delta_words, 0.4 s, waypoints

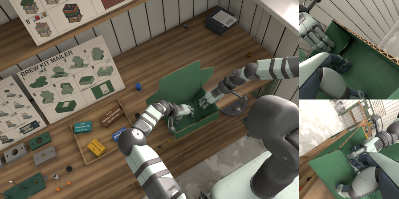R 134 1134 628, -19 97 14, -88 -11 -45, 35, tips 13 18 104, 18 66 105, 3 66 105, -10 62 102. L 14 1165 575, -1 100 1, -90 0 -43, 60, tips 13 -4 105, 18 -77 105, 4 -76 105, -10 -79 103. Base. Camera 2030, -11 85 51, 99 13 0

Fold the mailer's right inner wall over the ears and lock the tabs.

R away 2 tipaway 0 close 19t499511498i499489499m500496500r500498500 L left 2 down 11 near 4 tipaway 0 open 4t500502500i500499500m500498500r500501500 B500500500
